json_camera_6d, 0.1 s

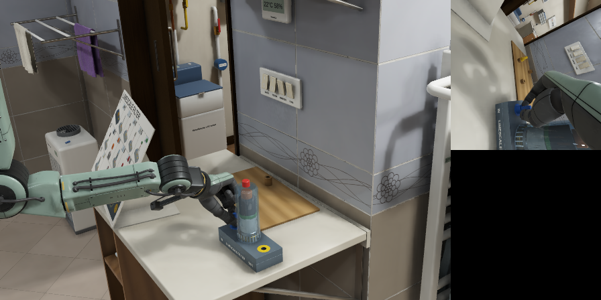R 21 171 1343, 54 76 35, 19 -52 83, 0, tips 16 46 148, 21 70 150, 8 54 76, -13 52 68. Base. Camera 753, -7 -92 -39
{"arm": {"position": [0.021, 0.171, 1.343], "rotation": [-0.817, 0.383, 0.431, 0.193, -0.523, 0.830], "gripper": 0.000, "thumb": [0.016, 0.046, 0.148], "index": [0.021, 0.070, 0.150], "middle": [0.008, 0.054, 0.076], "ring": [-0.013, 0.052, 0.068]}, "base": [0.000, 0.000, 0.000]}

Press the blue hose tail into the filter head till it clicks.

{"arm": {"position": [0.022, 0.175, 1.345], "rotation": [-0.826, 0.377, 0.419, 0.191, -0.513, 0.837], "gripper": 0.000, "thumb": [0.020, 0.060, 0.144], "index": [0.023, 0.055, 0.145], "middle": [0.008, 0.054, 0.076], "ring": [-0.013, 0.052, 0.068]}, "base": [0.000, 0.000, 0.000]}
